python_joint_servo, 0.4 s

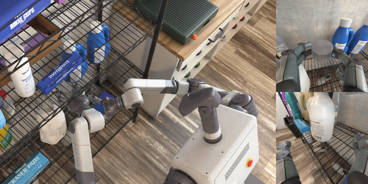R joints 75 18 -52 97 -135 38 -88, 710 168 125, 54 78 -31, 82 -57 0, 126, tips 0 -89 137, 12 88 137, -12 88 138. L joints 66 36 -19 112 -151 58 -70, 822 179 235, 94 -23 -26, -24 -97 0, 50, tips 0 34 145, 12 -33 147, -12 -33 147. Torso joints 19. Camera 205 648 1517, 25 -45 -85, -75 -65 12
right.servo_j([1.304, 0.311, -0.914, 1.696, -2.351, 0.667, -1.534])
right.gripper.move(0.126)
right.move_thumb(0.000, -0.089, 0.137)
right.move_index(0.012, 0.088, 0.137)
right.move_middle(-0.012, 0.088, 0.138)
left.servo_j([1.145, 0.628, -0.327, 1.959, -2.632, 1.008, -1.217])
left.gripper.move(0.050)
left.move_thumb(0.000, 0.034, 0.145)
left.move_index(0.012, -0.033, 0.147)
left.move_middle(-0.012, -0.033, 0.147)
torso.move(0.019)

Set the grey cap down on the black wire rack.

right.servo_j([1.235, 0.555, -0.862, 1.951, -2.176, 0.664, -1.589])
right.move_thumb(0.000, -0.090, 0.136)
right.move_index(0.012, 0.088, 0.138)
right.move_middle(-0.012, 0.087, 0.138)
left.servo_j([0.926, 0.723, -0.336, 1.988, -2.543, 0.775, -1.286])
left.gripper.move(0.035)
left.move_thumb(0.000, 0.005, 0.136)
left.move_index(0.012, -0.010, 0.141)
left.move_middle(-0.012, -0.010, 0.141)
